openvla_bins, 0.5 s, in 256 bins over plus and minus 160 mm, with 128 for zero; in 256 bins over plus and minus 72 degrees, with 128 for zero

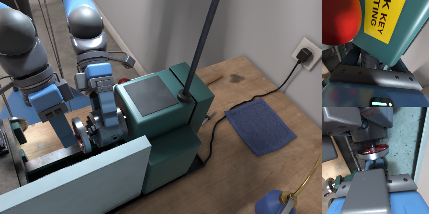R -191 64 534, 25 84 49, 51 32 -80, 10. L -120 35 573, 21 98 -1, 41 -10 -91, 81. Camera 682, 14 -62 -78

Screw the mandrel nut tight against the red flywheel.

127 128 130 80 145 116 60 128 128 128 128 128 128 195
